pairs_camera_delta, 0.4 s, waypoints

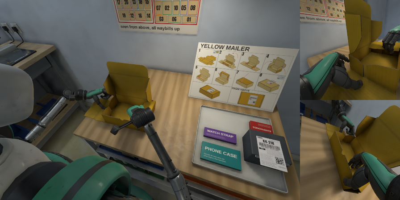R -69 110 670, 7 60 80, -45 -69 56, 43, tips 15 18 124, 21 76 125, 4 75 125, -13 80 121, -27 78 109. L -235 14 815, 70 62 34, -64 76 -6, 51, tips 30 -4 124, 15 -96 126, 6 -44 74, -10 -40 66, -21 -39 59. Base. Camera 1392, -9 -67 -73

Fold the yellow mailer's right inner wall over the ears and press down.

R: position x=+13 y=+13 z=+10 rotation rx=-3.3 ry=+1.9 rz=+2.1 grip=-1 thumb thumb_x=+1 thumb_y=+0 thumb_z=+0 index index_x=+0 index_y=+0 index_z=+0 middle middle_x=+0 middle_y=+0 middle_z=-1 ring ring_x=+0 ring_y=-31 ring_z=-7 little little_x=-1 little_y=+0 little_z=+0 | L: position x=+3 y=+8 z=+13 rotation rx=+2.0 ry=-0.1 rz=+0.4 grip=+5 thumb thumb_x=-38 thumb_y=+7 thumb_z=-5 index index_x=+1 index_y=+5 index_z=+1 middle middle_x=+0 middle_y=+1 middle_z=+0 ring ring_x=+0 ring_y=+0 ring_z=+0 little little_x=+0 little_y=+0 little_z=-1 | base forward=+0 left=+0 turn_left=-0.1
